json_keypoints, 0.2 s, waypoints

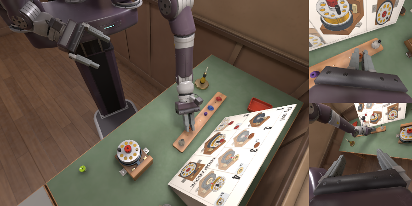R 275 -3 331, 41 73 -54, 61 -67 -43, 94. L 565 234 45, 66 -18 -72, -26 -97 1, 14. Base. Camera 781 -60 676, -52 28 -81, 47 88 1
{"right": {"points": [225.0, -90.5, 395.8, 239.9, 35.1, 355.1, 309.3, -40.8, 306.0]}, "left": {"points": [485.1, 255.3, 132.3, 560.6, 217.2, 45.5, 569.3, 250.0, 45.3]}, "base": [0.0, 0.0, 0.000]}

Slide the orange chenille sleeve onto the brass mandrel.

{"right": {"points": [224.5, -90.4, 395.8, 239.5, 35.2, 355.1, 309.0, -40.8, 306.1]}, "left": {"points": [461.7, 280.1, 156.3, 538.2, 245.5, 69.4, 545.2, 274.0, 69.2]}, "base": [-0.1, -0.1, 0.000]}
